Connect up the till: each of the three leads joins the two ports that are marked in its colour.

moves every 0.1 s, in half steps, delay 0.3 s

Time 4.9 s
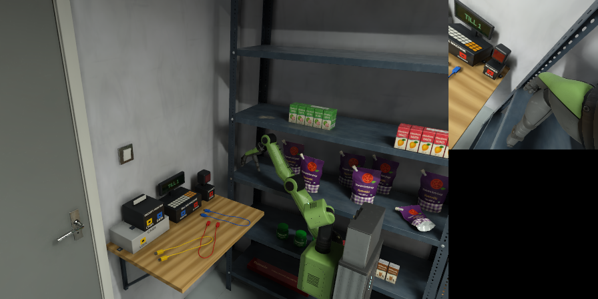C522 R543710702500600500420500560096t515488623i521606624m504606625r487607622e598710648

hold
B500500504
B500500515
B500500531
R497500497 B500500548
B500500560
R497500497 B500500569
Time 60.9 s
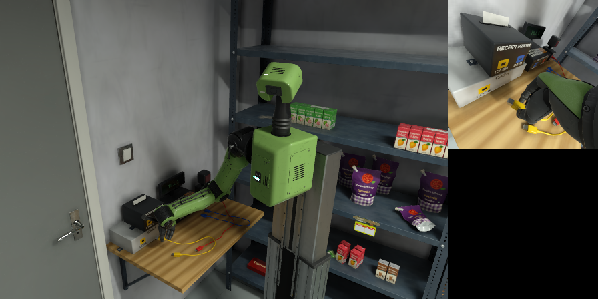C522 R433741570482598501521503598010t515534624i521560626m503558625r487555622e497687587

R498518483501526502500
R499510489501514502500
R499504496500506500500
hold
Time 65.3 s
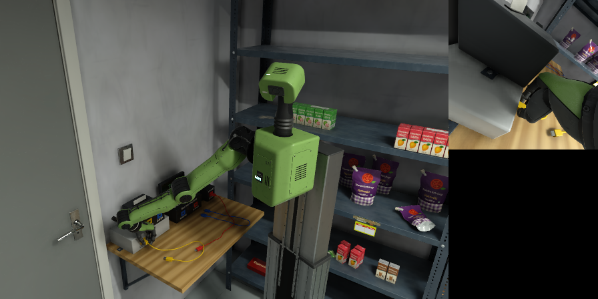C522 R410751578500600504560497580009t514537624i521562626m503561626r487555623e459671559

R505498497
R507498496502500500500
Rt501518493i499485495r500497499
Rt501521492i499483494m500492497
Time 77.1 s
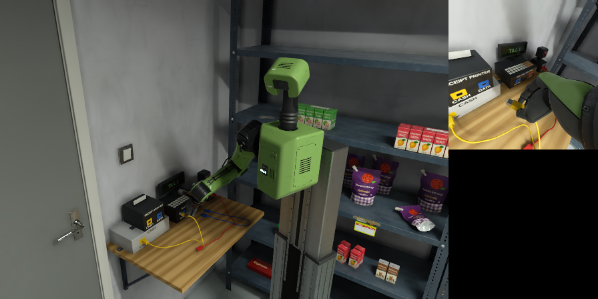C522 R460718589464593501509503600009t516535624i522560626m504557625r487554622e520668620

hold
hold
hold
R517478490491506512500
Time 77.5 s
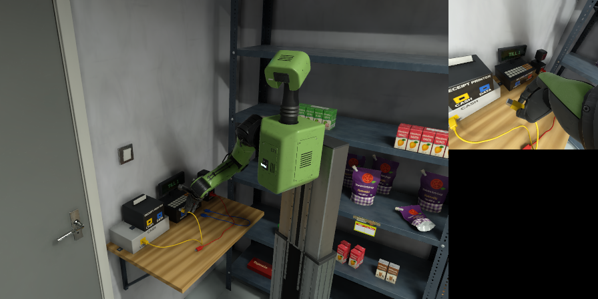C522 R460714589464593500509503600009t516535624i522560626m504557625r487554622e520664620

R523458483486510523500
R496444491491506527500
R454448501500500523500
R424478499502508517500
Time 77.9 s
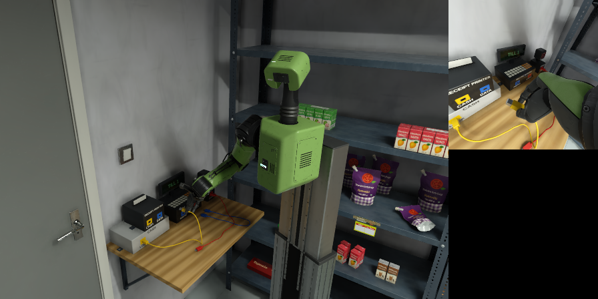C522 R462711587459591498511507599009t516535624i522560626m504557625r487554622e521663621

R417514496498520508500
R424542491494528500500
R441554489493530496500
R463566491492534492500
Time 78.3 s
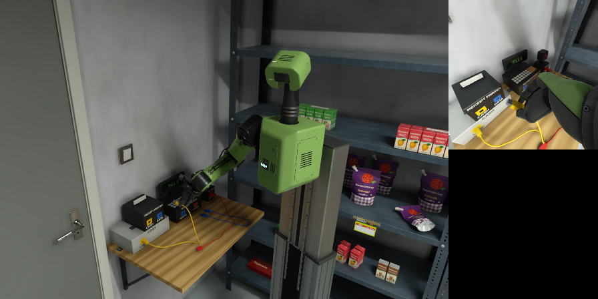C522 R452704587446584499515511598009t516535624i522560626m504557625r487554622e515660623

R481572493493534488500
R492568490493530488500
R497556487495524488500
R500534490498514493500
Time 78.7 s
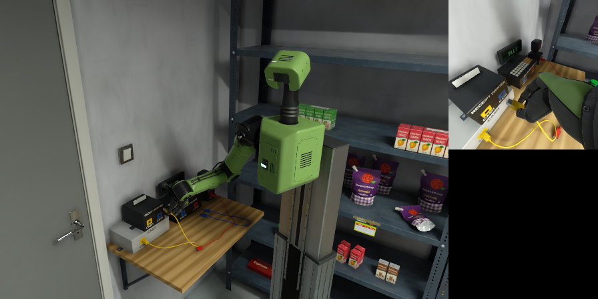C522 R441716585451587506537514592008t516535624i522560626m504557625r487554622e509671609

hold
hold
hold
R464514503501502486500
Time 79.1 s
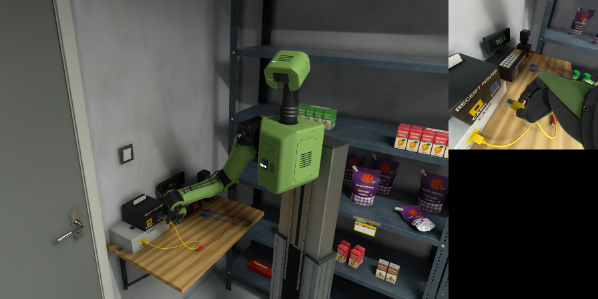C522 R440726584458590510551514585008t516535624i522560626m504557625r487554622e507677598

R431528505503504470500
R419530500502506461500
R433522496497506462500
R451510500497508470500
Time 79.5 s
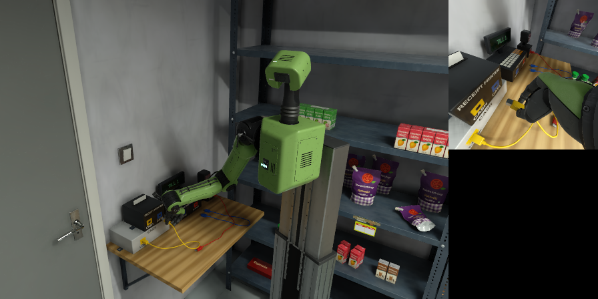C522 R437728584463592512552510585008t516535624i522560626m504557625r487554622e505677596

R467498510497510479500
R476492515500510484500
R481492512500510485500
R486496507499506489500
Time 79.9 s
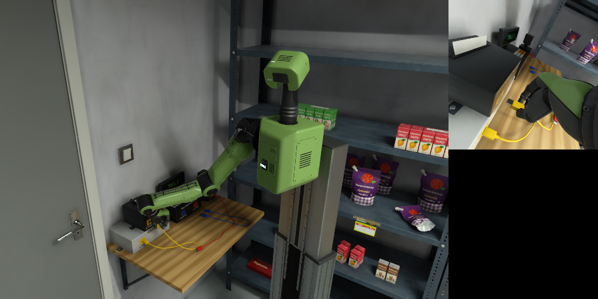C522 R425732584485598512557499582008t516535624i522560626m504557625r487554622e486674581

R491498504498502493500
R493498504
R495498505
R497498503500500500500
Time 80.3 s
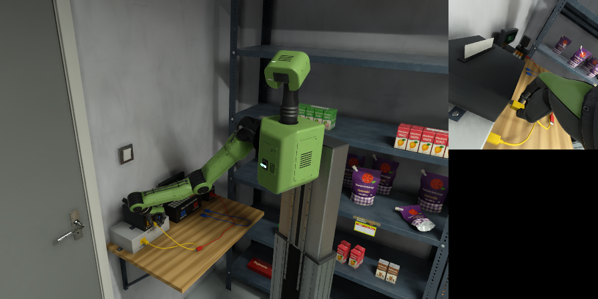C522 R421731586497599511561493579009t516535624i522560626m504557625r487554622e477669576

hold
hold
R493500504
R488498505498500500500
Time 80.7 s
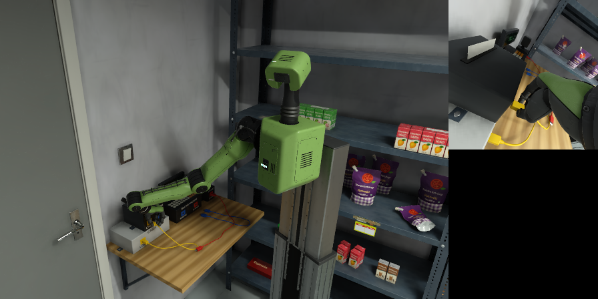C522 R421731587498599510561493579009t515535624i522560626m504557625r487554622e476668575

R482496506
R480498505498500501500
R478498507497500503500
R476496506497500503500
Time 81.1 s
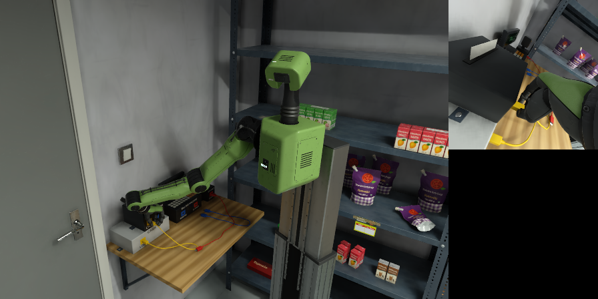C522 R420731587499600509561493579008t515535624i522560626m504557625r487554622e475667575

R473496508497500503500
R471496509
R473496508
R476496506499498506500
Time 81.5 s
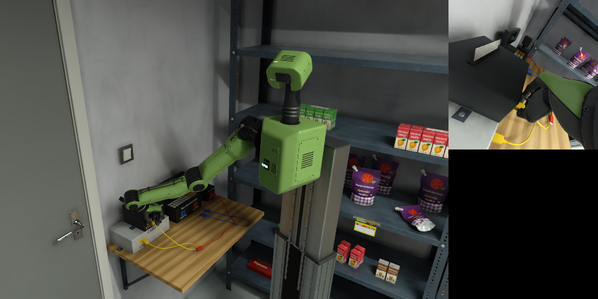C522 R418730587500600508562494578008t515536624i522561626m503558625r487554622e472665573

hold
hold
R484496504501498504500
R491498502
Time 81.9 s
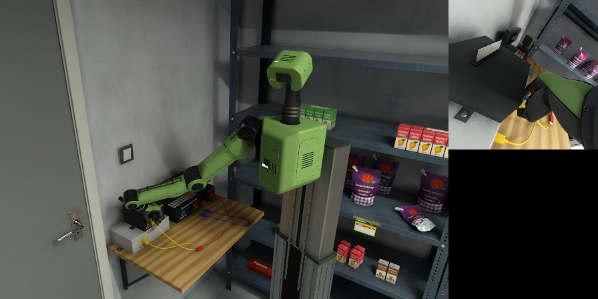C522 R418731588500600507562495578008t514537624i522562626m503559626r487555623e471664573

R500500502503498503500
R506500501503500503500
R508500500503500503500
R509500498
